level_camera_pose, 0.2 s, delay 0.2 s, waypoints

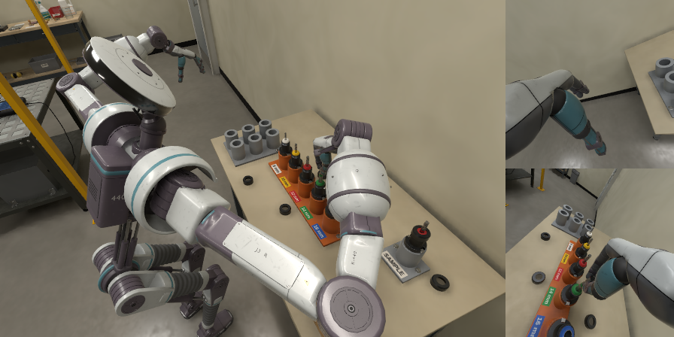R 184 682 717, 0 100 1, -21 -1 98, 1, tips 22 43 153, 24 72 155, 9 56 78. L -395 586 1423, 0 100 0, -75 0 -66, 119, tips 22 14 152, 30 -130 154, 6 -130 154. Camera 916, -7 68 73, 99 10 0
R546670429500600501479499598001t500500500i500500500m500500500 L401646606500600500425500434119t500500500i500500500m500500500

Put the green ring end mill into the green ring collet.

R546677429499600501479498598000t502513496i502488495
